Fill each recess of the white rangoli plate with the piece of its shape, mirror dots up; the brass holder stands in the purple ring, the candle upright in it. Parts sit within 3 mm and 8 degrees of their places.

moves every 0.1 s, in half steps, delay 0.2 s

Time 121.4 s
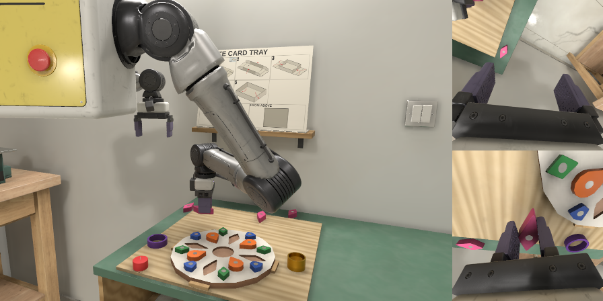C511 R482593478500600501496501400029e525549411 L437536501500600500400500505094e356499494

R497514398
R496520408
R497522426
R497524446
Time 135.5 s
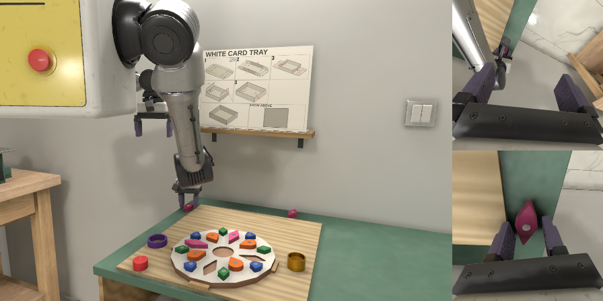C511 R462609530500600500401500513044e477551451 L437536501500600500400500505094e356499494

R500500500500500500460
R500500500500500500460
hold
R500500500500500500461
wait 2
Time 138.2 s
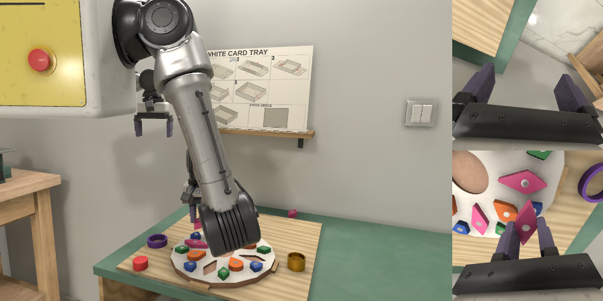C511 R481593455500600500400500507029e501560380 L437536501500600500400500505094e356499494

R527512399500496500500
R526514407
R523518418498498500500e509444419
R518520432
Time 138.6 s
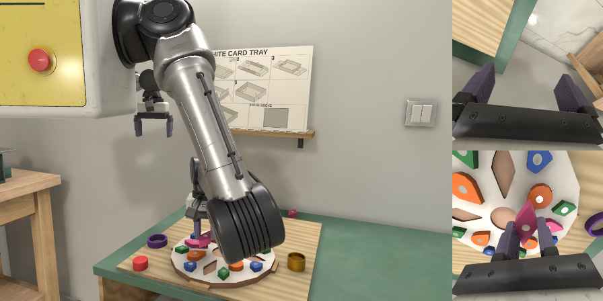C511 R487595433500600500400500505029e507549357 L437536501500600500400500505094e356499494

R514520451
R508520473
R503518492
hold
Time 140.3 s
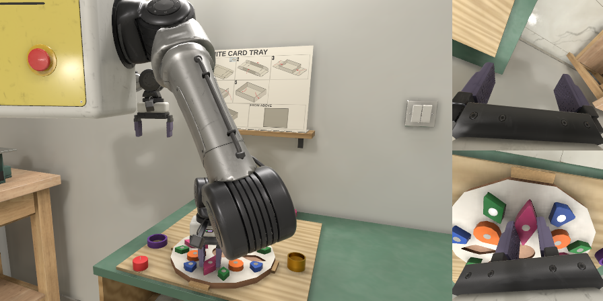C511 R491604420500600499400500504029e508539343 L437536501500600500400500505094e356499494

hold
R500500500500500500510
R500500500500500500506
hold
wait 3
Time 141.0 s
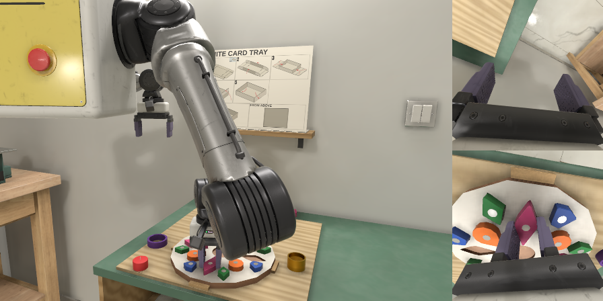C511 R491605420500600500400500504032e508539343 L437536501500600500400500505094e356499494

R500496500
R500480500
R505464506
R518462524
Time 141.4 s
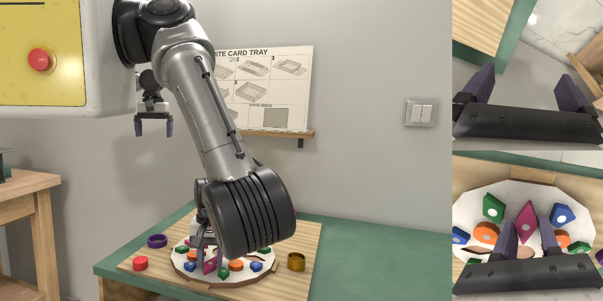C511 R491605420500600500400500504035e508539343 L437536501500600500400500505094e356499494

R534468549500502500509
R548474570500504500500
R557480581500506500500
R562484585500506500500
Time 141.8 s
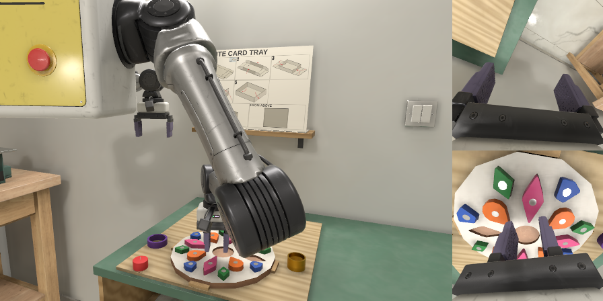C511 R496597427500600500400500505035e511540346 L437536501500600500400500505094e356499494

R562488585500506500500
R562490585
R562494585500504500500
R562496585500506500500
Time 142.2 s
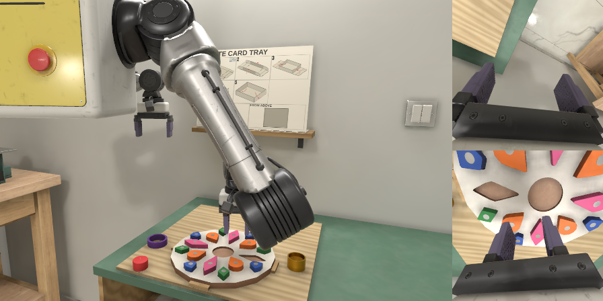C511 R507594443500600500400500509044e519545362 L437536501500600500400500505094e356499494

R562498585500506500500
R562498585502506498500
R562500585502506498500
R560502585
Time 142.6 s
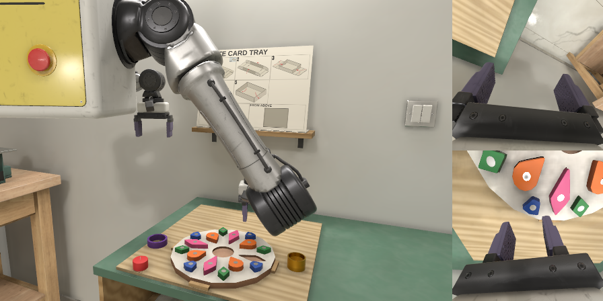C511 R523593463500600499401500513044e525548380 L437536501500600500400500505094e356499494

R562504585500504500500
R562508585500506500500
R562510585502506500500
R560512585502504500500
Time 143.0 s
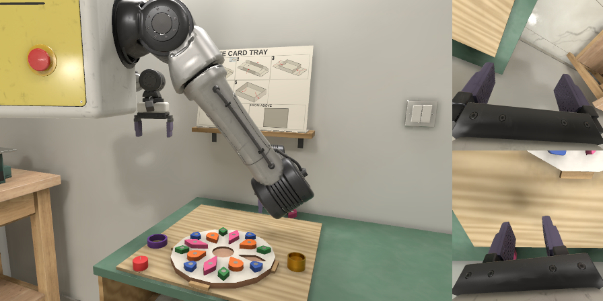C511 R536594481500600499401500517044e529548398 L437536501500600500400500505094e356499494

R562514583500504498500
R560518583500506498500
R557524579502506498500
R548526566502504498500
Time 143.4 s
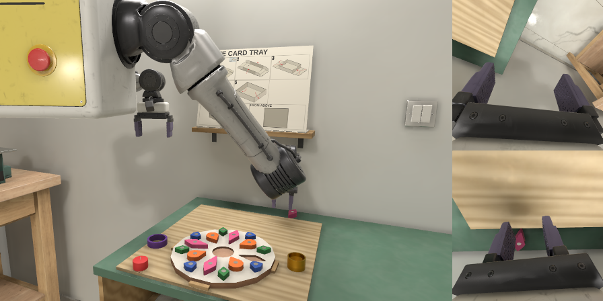C511 R548596497499600499402499520044e530544418 L437536501500600500400500505094e356499494

R539526553
R525524538500502500500
R516520525
R507514511
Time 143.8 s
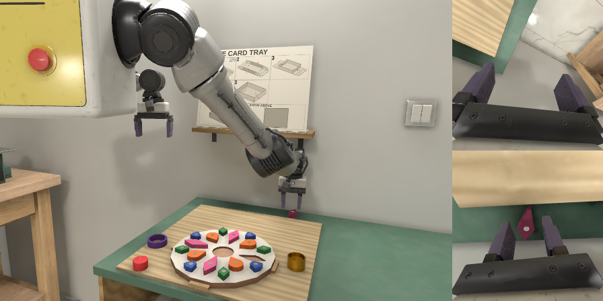C511 R559602513499600500403499523044e527538438 L437536501500600500400500505094e356499494

hold
hold
hold
R502512498
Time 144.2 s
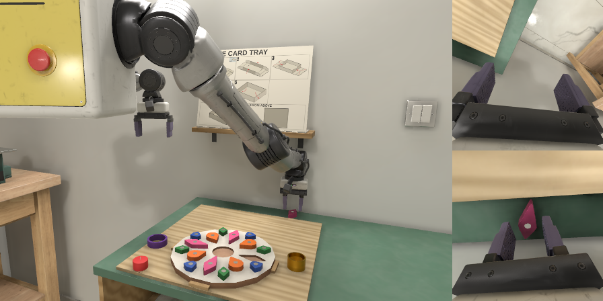C511 R561604515499600500403499524044e526534445 L437536501500600500400500505094e356499494

R504524496502500498500
R502526498
R500522498
R500514500
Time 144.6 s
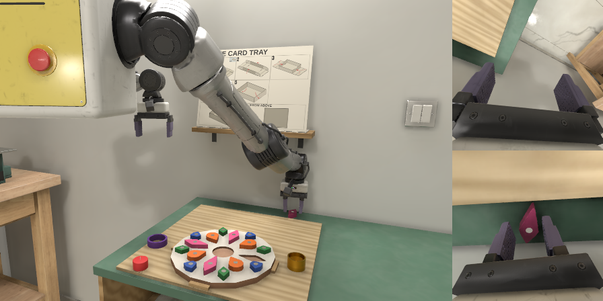C511 R561607514500600500403500523044e525534446 L437536501500600500400500505094e356499494

R500508502
R500504500
hold
R500500500500500500460
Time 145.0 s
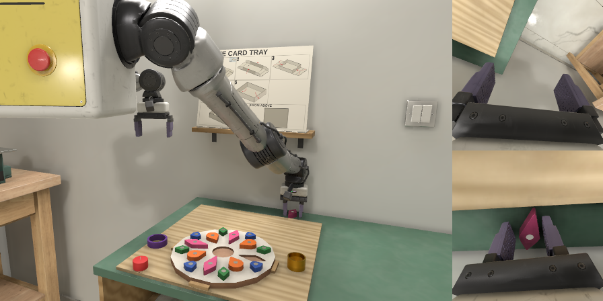C511 R561610514500600500403500524044e524534447 L437536501500600500400500505094e356499494

R500500500500500500460
R500500500500500500460
hold
hold
R500500500500500500465
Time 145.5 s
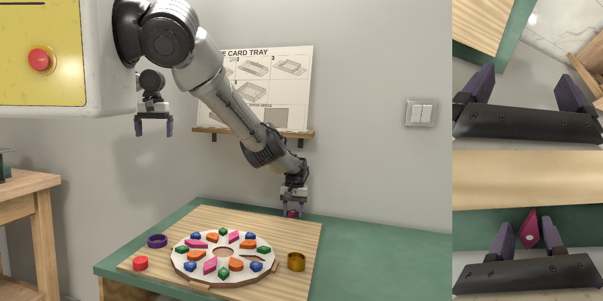C511 R561610514500600500403500524039e524534448 L437536501500600500400500505094e356499494

hold
hold
R500496500
R500478502
R498460498
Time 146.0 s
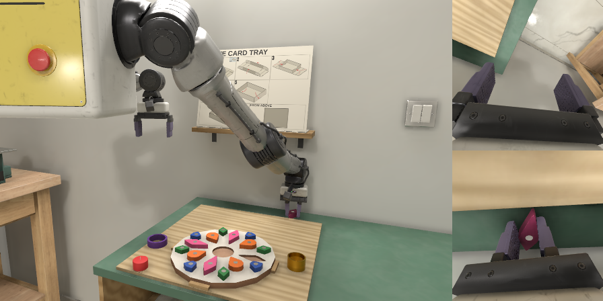C511 R561610514500600500403500524029e524534448 L437536501500600500400500505094e356499494

R490456481500510500500
R480462460498522502500
R468468439498530502500
R464472429500534500500
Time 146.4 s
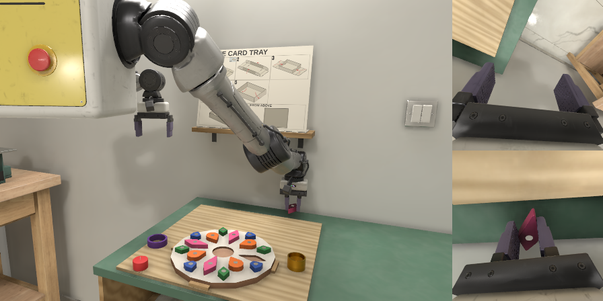C511 R561604514501600501403501524029e526537441 L437536501500600500400500505094e356499494

R461478421500536500500
R459482419500538502500e488538409
R457486419498538502500
R457490419498536500500
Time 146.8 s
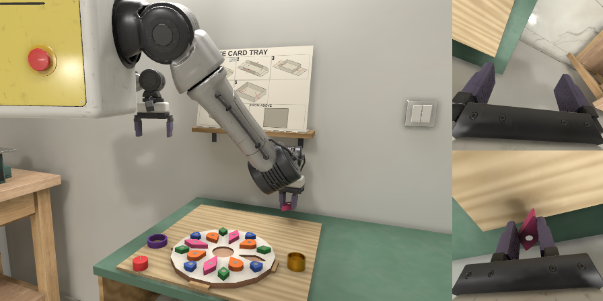C511 R553597499501600500412500548029e528545421 L437536501500600500400500505094e356499494

R459494419500536500500
R459496417500538502500
R457498418498538502500
R457498419498536500500
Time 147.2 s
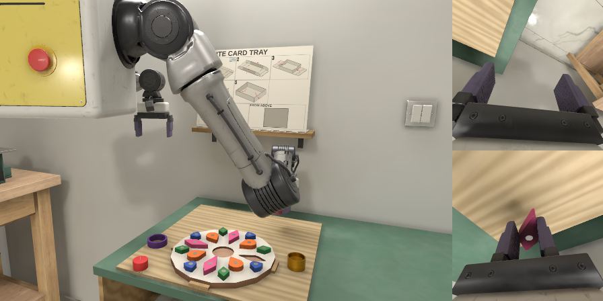C511 R544594482501600501428500570029e523551403 L437536501500600500400500505094e356499494

R459500419500536500500
R459502419500538500500
R459506419498538500500
R459506421498536500500
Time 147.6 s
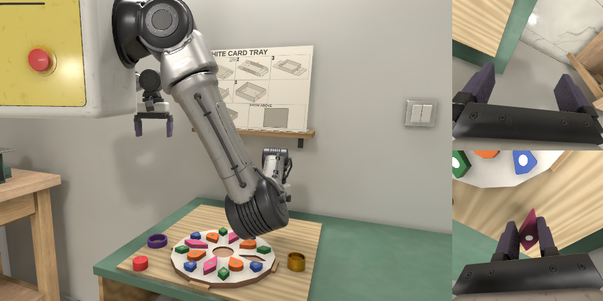C511 R536593467500600500447500585029e514556386 L437536501500600500400500505094e356499494

R459508419500536500500
R459512421500536500500
R459516425500534502500
R464518433500530500500
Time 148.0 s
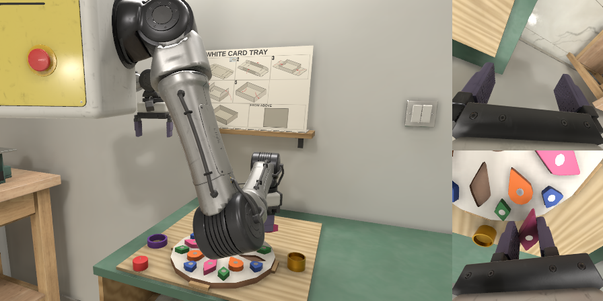C511 R525594447500600500476500597029e500558370 L437536501500600500400500505094e356499494

R471518444500526500500
R478520460500520500500
R488520479500512500500
R497518492
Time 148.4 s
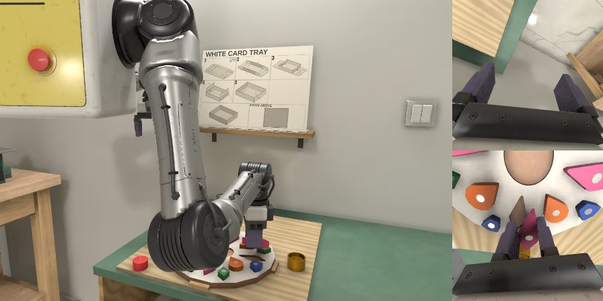C511 R517598433500600500498500600029e485556358 L437536501500600500400500505094e356499494

R500512498
R500504500
hold
hold
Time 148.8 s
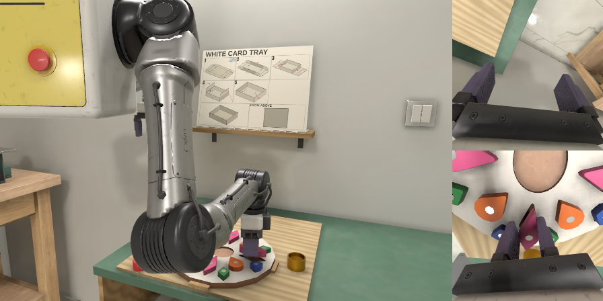C511 R516602430500600500504500600029e481556356 L437536501500600500400500505094e356499494

R500502500
R500506500
R498510498
R498510498
R500508500
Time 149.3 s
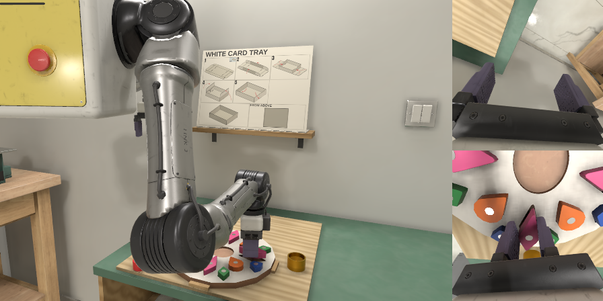C511 R516602430500600500504500600029e481556356 L437536501500600500400500505094e356499494

R502506500
R500506500
R500508500
R500508500
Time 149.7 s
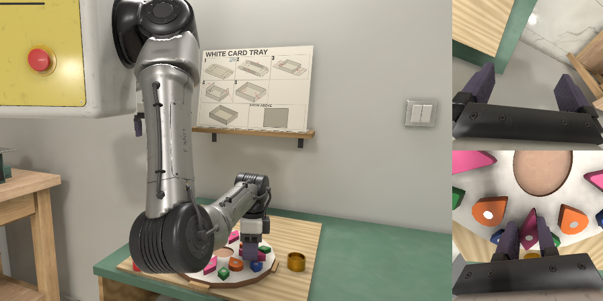C511 R516604430500600500504500600029e480556356 L437536501500600500400500505094e356499494

hold
hold
R500500500500500500510
R500500500500500500506
